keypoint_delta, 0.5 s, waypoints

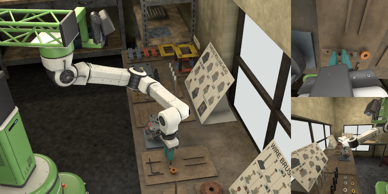R 51 1124 1103, -1 100 0, 41 0 -91, 19. Base. Camera 1962, -3 58 81, 100 5 0

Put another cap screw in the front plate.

R499504501510501481495500515 B500500500
